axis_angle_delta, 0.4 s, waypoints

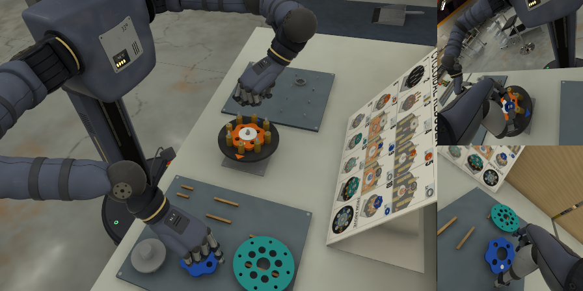R 569 -347 48, 0 0 -100, 100 6 0, 69, tips 15 -11 124, 15 104 124, 6 44 74, -10 40 66, -22 39 60. L 515 27 130, 0 0 -100, 62 78 0, 10, tips 18 -29 107, 18 -63 108, 6 -45 64, -10 -42 57, -22 -42 52. Base. Camera 830 -571 707, -41 55 -73, 85 51 -9

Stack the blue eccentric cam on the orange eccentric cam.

right position: 0.0 0.0 -0.1; gripper: 6.9; thumb: 0.0 0.1 0.1; index: 0.0 0.0 0.0; middle: 0.0 0.0 0.0; ring: 0.0 0.0 0.0; little: 0.0 0.0 0.0
left position: 0.6 -4.8 -1.1; rotation: -0.01 -0.01 -1.00 17.2; gripper: 0.0; thumb: 0.0 -0.3 -0.2; index: 0.1 0.5 -0.2; middle: 0.0 0.0 -0.1; ring: 0.0 0.0 0.0; little: 0.0 0.0 0.0
base: 0.0 0.0 0.0
